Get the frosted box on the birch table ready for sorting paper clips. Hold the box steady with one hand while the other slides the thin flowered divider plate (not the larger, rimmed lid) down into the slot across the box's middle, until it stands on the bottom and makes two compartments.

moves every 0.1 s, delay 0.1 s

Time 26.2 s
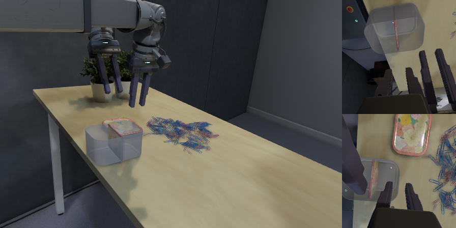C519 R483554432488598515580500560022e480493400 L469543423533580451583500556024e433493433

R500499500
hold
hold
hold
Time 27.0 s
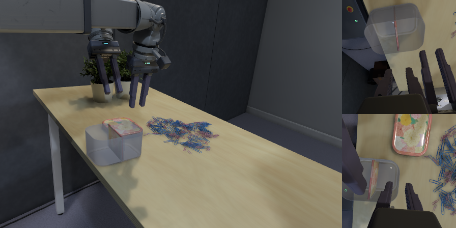C519 R483555432488598516580500560022e480493400 L469543423533580451583500556024e433493433

done
